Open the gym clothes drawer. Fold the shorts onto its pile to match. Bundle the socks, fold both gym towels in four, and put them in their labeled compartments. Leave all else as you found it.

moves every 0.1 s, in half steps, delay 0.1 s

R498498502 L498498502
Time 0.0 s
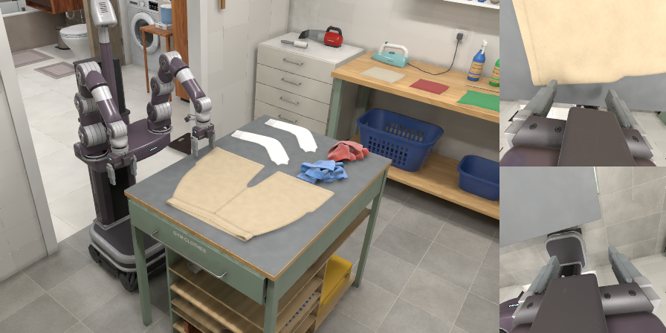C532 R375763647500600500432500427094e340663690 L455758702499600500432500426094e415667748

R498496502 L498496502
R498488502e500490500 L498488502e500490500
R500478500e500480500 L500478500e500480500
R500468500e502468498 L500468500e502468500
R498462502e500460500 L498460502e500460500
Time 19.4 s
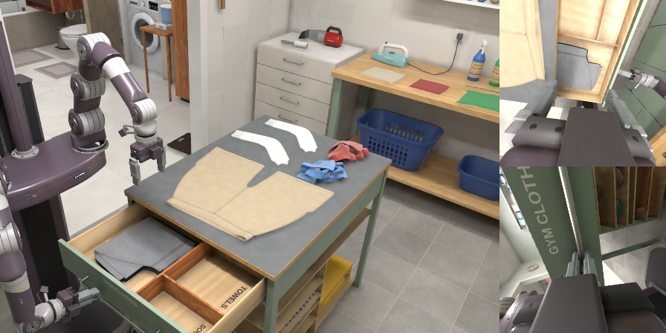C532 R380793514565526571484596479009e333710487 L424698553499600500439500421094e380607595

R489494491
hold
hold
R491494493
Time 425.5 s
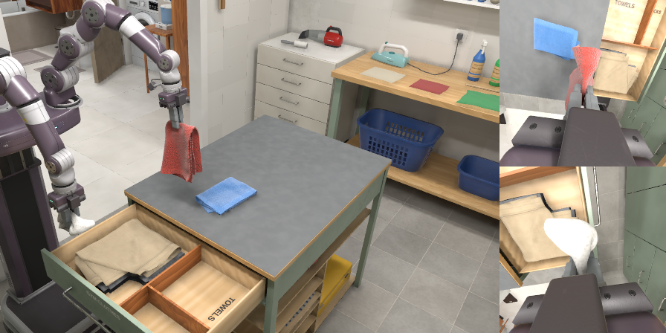C532 R367729528500600500437500422018e334611543 L441679606511599491437500422010e378587630

B535496500
B544495500
B551494500
B556494500
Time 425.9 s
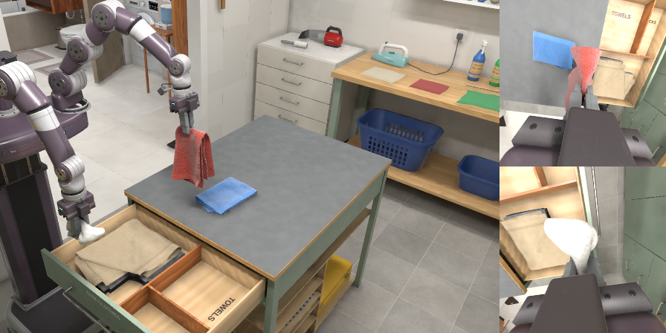C532 R378729516500600500437500422018e344612533 L453679595511599491437500422010e388587620

B559494500
B560494499
B560494499
B557494500
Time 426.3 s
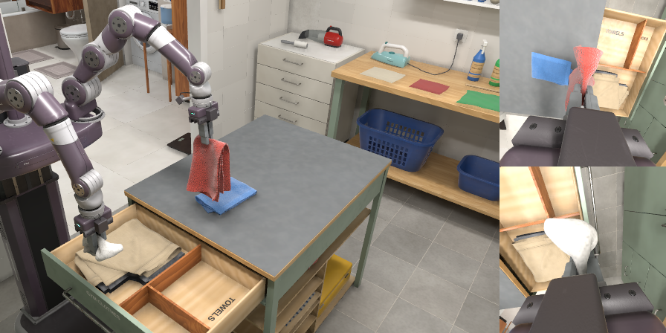C532 R396729499500600500437500422018e361612516 L471679577510599491437500422010e405587603

B552494500
B545495500
B538496500
B528497500
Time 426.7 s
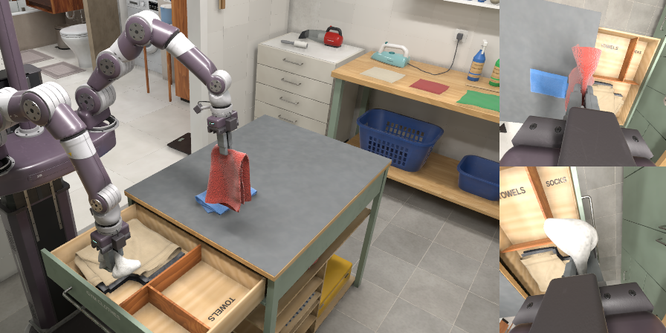C532 R411729484500600500437500422018e377611501 L486679562510599491437500422010e421587587

L494496505 B518498500
hold
hold
hold
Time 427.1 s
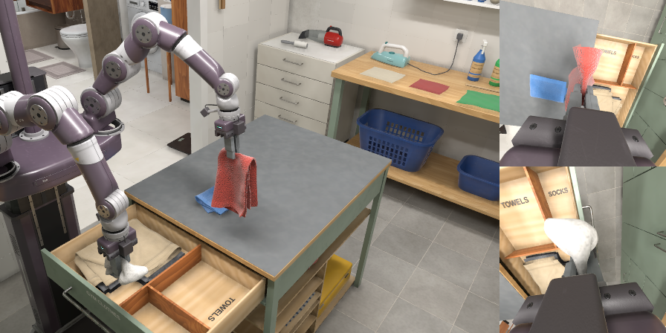C532 R416729479500600500437500422018e383611495 L491679558510599491437500422010e427587582

hold
hold
hold
hold
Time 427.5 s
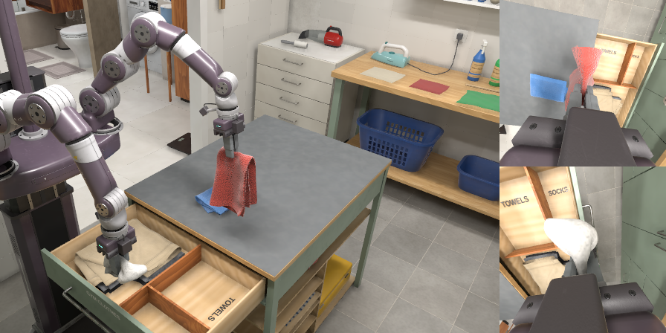C532 R416729480500600500437500422018e383611495 L491679558511599491437500422010e427587582

hold
R494496503
L494496503
hold
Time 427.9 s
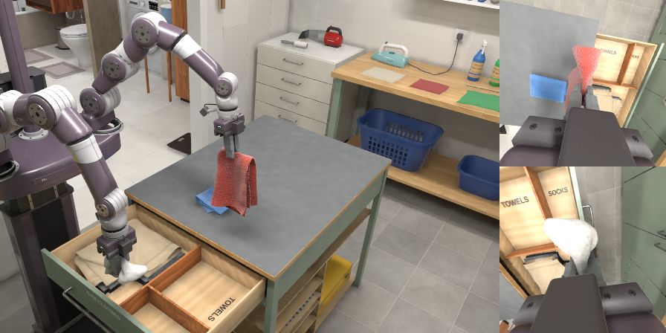C532 R415729480500600500437500422018e383611495 L490679558511599491437500422010e427587582

hold
hold
hold
hold
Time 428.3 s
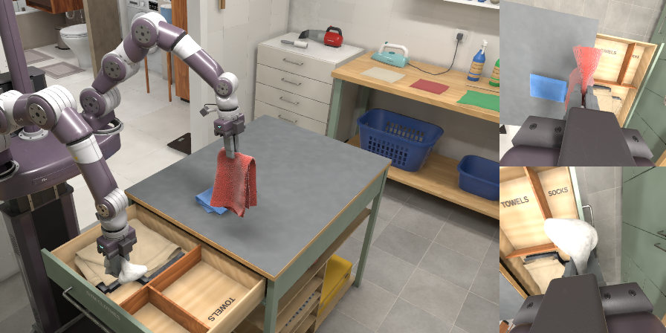C532 R416729480500600500437500422018e383611495 L491679558510599491437500422010e427587582

hold
hold
hold
hold
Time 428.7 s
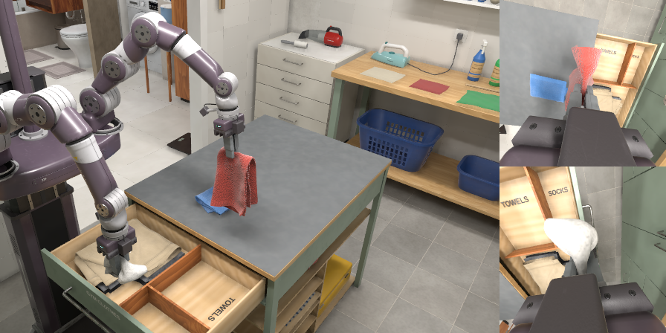C532 R416729480500600500437500422018e383611495 L490679558510599491437500422010e427587582

hold
hold
hold
hold
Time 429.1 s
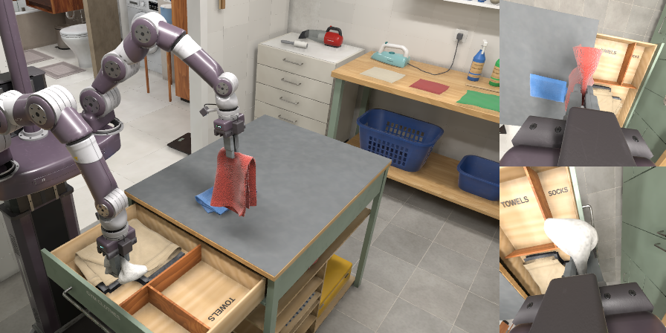C532 R416729480500600500437500422018e383611495 L491679558510599491437500422010e427587582

hold
hold
hold
hold
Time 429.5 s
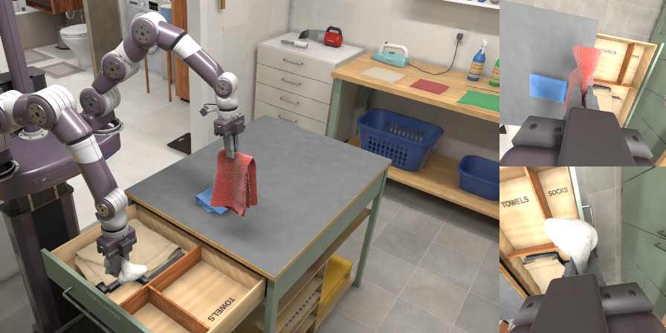C532 R416729480500600500437500422018e383611495 L491679558510599491437500422010e427587582

hold
hold
hold
hold
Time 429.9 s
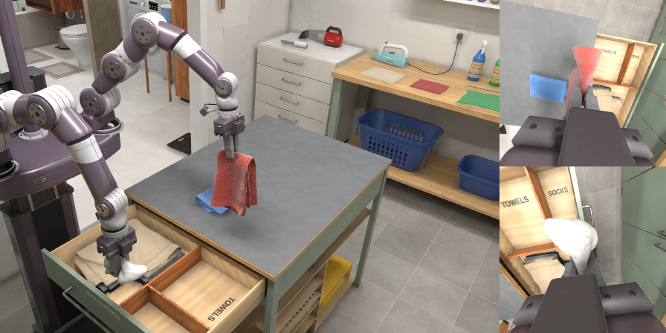C532 R416729480500600500437500422018e383611495 L491679558510599491437500422010e427587582

hold
hold
hold
hold
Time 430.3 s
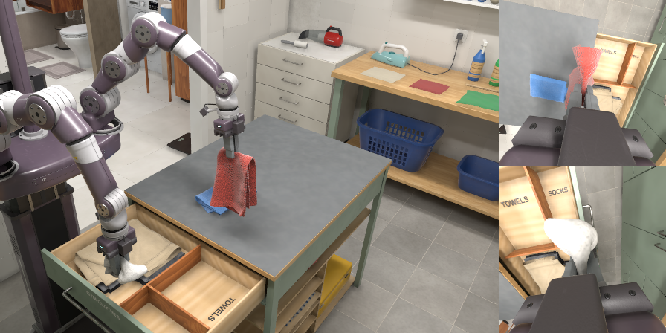C532 R416729480500600500437500422018e383611495 L491679558510599491437500422010e427587582

hold
hold
hold
hold
hold
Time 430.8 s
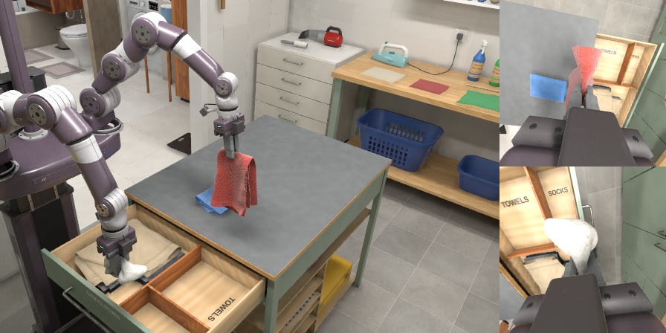C532 R416729480500600500437500422018e383611495 L491679558510599491437500422010e427587582

hold
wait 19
R498502500 L496502500
R498514500e502518500 L496514500e502518500
R496530500e500534500 L498530500e502536500
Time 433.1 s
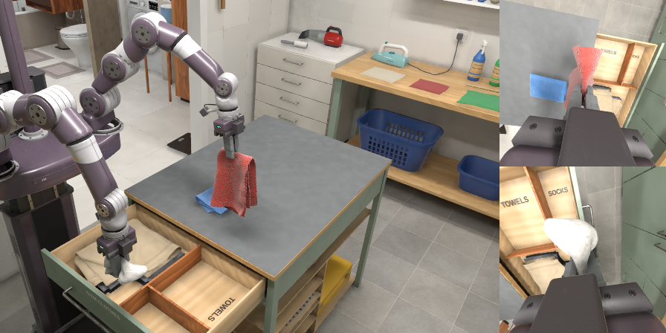C532 R416730480500600500437500422018e383611495 L490680558511599491437500422010e427587582

R496546500e500548500 L498542500e502548500
R498554500e504554498 L498552500e504550498
R498552500e504552498 L496550500e504548498
R498546500e502548500 L496546500e504546498
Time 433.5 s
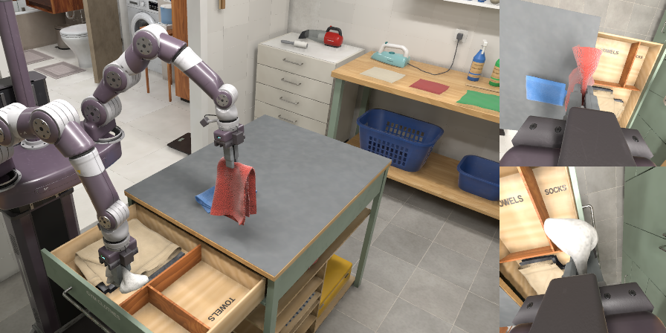C532 R415740480500600500437500422018e384620495 L491690558510599491437500422010e427596581

R498538500e500544500 L496538500e502544498
R496538500e500542500 L496538500e502544500
R498540500e500542500 L498538500e502544500
R498540500e500542500 L498538500e502544498
